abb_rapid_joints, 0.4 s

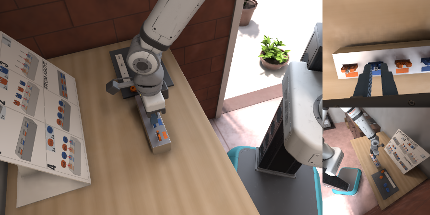R joints 82 35 113 0 31 -25, 128 -484 76, 0 0 -100, -84 -54 0, 14. Torso joints 501. Base. Camera 542 -318 664, -60 -20 -78, -26 97 -5
MoveAbsJ [82.1,35.4,113.1,0.4,31.2,-24.8], vmax, fine, tool0;
g_MoveTo 13.6;
Set_torso [500.9];
Set_base [0.0,0.0,0.0];

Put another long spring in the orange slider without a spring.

MoveAbsJ [83.8,32.2,110.9,0.4,36.6,-26.5], vmax, fine, tool0;
Set_base [0.3,0.0,0.0];
